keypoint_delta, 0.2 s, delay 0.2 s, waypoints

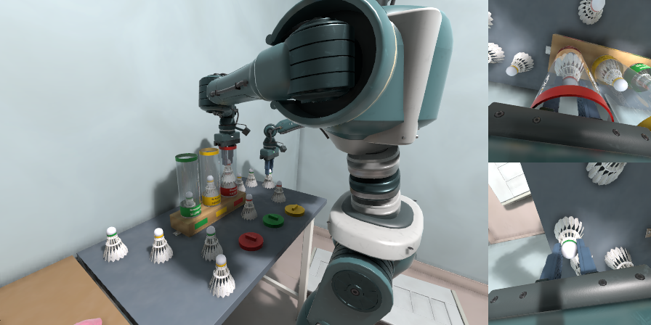R 125 367 1064, -1 100 -1, -59 -1 -81, 24. L -70 262 890, -1 100 0, -60 -1 -80, 24. Base. Camera 461, 0 29 96, 100 0 0

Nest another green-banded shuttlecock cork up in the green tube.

R492417490496500497501501505 L500487500496500494504500505 B500500500
